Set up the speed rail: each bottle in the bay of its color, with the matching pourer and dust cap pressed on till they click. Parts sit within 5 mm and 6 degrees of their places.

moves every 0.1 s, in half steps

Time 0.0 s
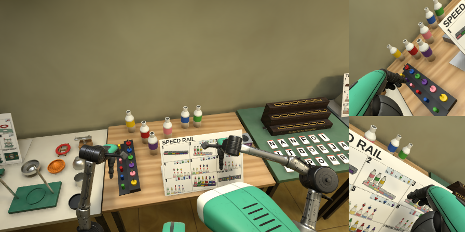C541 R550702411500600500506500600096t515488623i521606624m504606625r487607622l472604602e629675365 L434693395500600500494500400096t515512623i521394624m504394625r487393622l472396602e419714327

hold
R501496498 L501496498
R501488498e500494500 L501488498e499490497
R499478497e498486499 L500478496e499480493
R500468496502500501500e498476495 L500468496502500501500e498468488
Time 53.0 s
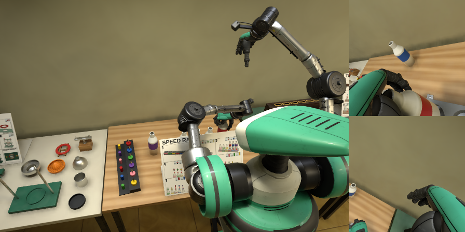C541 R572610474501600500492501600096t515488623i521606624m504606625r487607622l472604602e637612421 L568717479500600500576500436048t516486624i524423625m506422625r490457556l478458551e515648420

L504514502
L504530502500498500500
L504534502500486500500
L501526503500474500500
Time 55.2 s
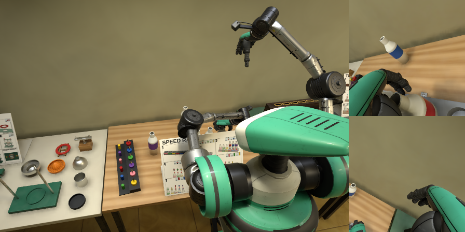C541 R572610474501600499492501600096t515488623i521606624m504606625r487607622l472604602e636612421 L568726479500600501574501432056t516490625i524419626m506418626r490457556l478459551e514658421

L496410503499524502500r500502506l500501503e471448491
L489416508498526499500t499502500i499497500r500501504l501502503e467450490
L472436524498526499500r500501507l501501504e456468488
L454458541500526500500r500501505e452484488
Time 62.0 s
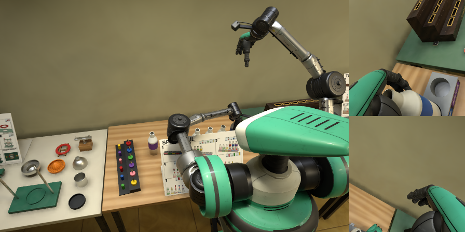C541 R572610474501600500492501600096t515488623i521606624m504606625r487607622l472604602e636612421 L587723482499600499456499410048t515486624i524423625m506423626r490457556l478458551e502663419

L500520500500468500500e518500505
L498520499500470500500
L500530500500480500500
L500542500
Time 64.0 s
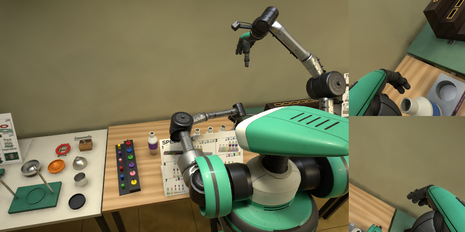C541 R572610474501600500492501600096t515488623i521606624m504606625r487607622l472604602e636612421 L587718482499600499476499403066t515494625i524413625m506413626r490459560l479460554e505661420

L468414497500494500500r500503504l501502504
L440428493500494500500r500502503l500500504
L416442492500494500500t500499500r500501503l500500504
L399460490499494502500r500500502
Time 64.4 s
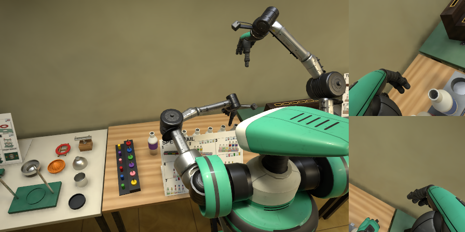C541 R572610474501600500492501600096t515488623i521606624m504606625r487607622l472604602e636612421 L573704480499600500480500402066t515494624i524413625m506413626r490461564l479461559e495654416

L393474489499494502500r500500502e418484459
L391486488498494499500r500499502
L390492490498494499500
L390498490497494501500
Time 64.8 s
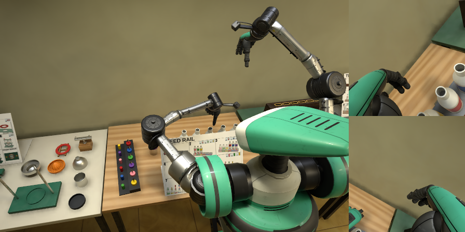C541 R572610474501600500492501600096t515488623i521606624m504606625r487607622l472604602e636612421 L550701477500600500485500401066t515494624i524413625m506413626r490460566l479461560e477653406

L390500490499494502500e431506441
L391504488500494500500e436504437
L391506488500494500500e443508436
L390508490500494500500e449510435
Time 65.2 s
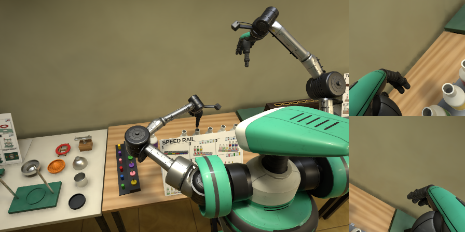C541 R572610474501600500492501600096t515488623i521606624m504606625r487607622l472604602e636612421 L529702475499600500489500401066t515494624i524413625m506413626r490460566l479461560e463654392

L392510491500494500500e454508433
L393512489498494499500
L393512489500494500500
L390516490500494500500
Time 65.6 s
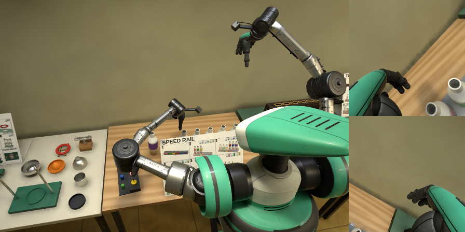C541 R572610474501600500492501600096t515488623i521606624m504606625r487607622l472604602e637612421 L503705472500600500494500400066t515494624i524413625m506413626r490460566l479461560e455657377

L392516491500494500500
L392516491500494500500
L395516490500494500500
L399516490500494500500
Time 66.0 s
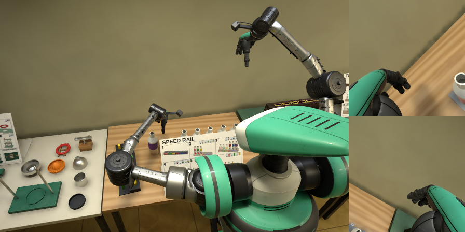C541 R572610474501600500492501600096t515488623i521606624m504606625r487607622l472604602e637612421 L480709469500600500498500400066t515494624i524413625m506413626r490460566l479461560e451659365

L408516490500494500500
L429514492
L453510495500496500500
L476504499
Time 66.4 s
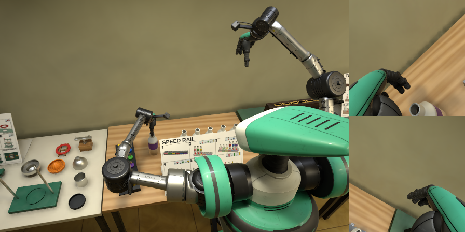C541 R572610474501600500492501600096t515488623i521606624m504606625r487607622l472604602e637612421 L467711467500600500501500400066t515494624i524413625m506413626r490460566l479461560e450661360

hold
hold
L503500499
hold
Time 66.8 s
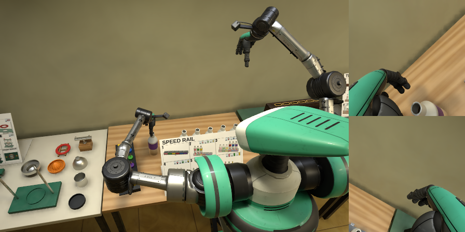C541 R572610474501600500492501600096t515488623i521606624m504606625r487607622l472604602e637612421 L466711467500600500501500400066t515494624i524413625m506413626r490460566l479461560e450661359

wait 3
L500500500
hold
hold
L500518500
L498538499502500501500
